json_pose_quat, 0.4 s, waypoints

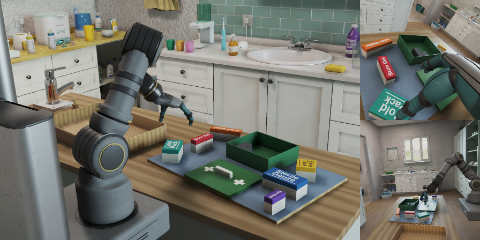R 497 139 151, 32 13 -94, 40 -92 1, 81, tips 13 -10 103, 18 89 104, 3 90 105. Base. Camera -587 -741 657, 74 58 -34, 61 -79 -3
{"arm": {"position": [0.497, 0.139, 0.151], "rotation": [0.030, -0.964, -0.204, -0.170], "gripper": 0.081, "thumb": [0.013, -0.010, 0.103], "index": [0.018, 0.089, 0.104], "middle": [0.003, 0.090, 0.105]}, "base": [0.000, 0.000, 0.000]}

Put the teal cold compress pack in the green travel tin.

{"arm": {"position": [0.488, 0.163, 0.139], "rotation": [0.039, -0.957, -0.237, -0.162]}}
